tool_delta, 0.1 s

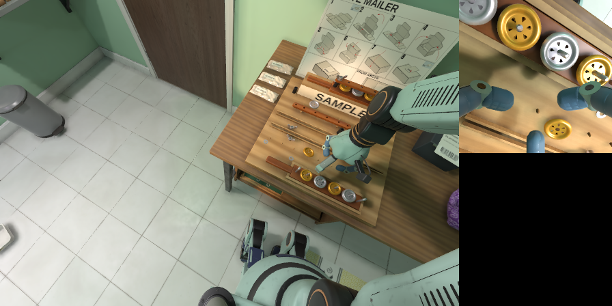R 307 546 207, -7 100 -7, -87 -3 49, 45, tips 0 -30 133, 27 15 133, -26 15 133. Base. Camera 615, 0 91 41, 100 0 0

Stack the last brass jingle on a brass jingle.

R476537509498504475501t500500500i500500500m500500500 B500500500
